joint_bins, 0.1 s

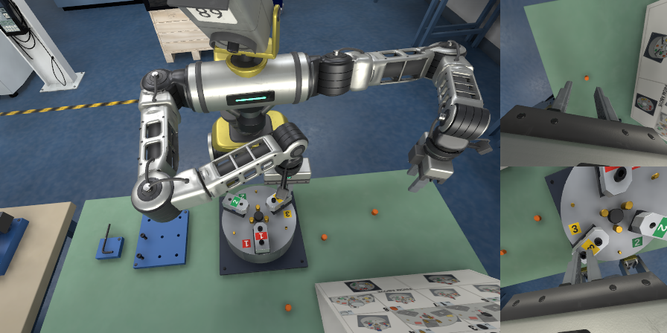R joints 83 1 -84 112 -94 98 115, 265 68 147, 0 0 -100, -8 -100 0, 12. L joints 106 98 -97 126 -86 99 -82, 289 400 180, 0 0 -100, 93 -36 0, 42. Torso joints 398. Base. Camera 610 -21 757, -59 0 -81, 9 99 -6

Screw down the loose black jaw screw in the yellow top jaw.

127 128 129 128 128 129 166 1 128 128 128 128 128 128 128 97 128 128 128 128
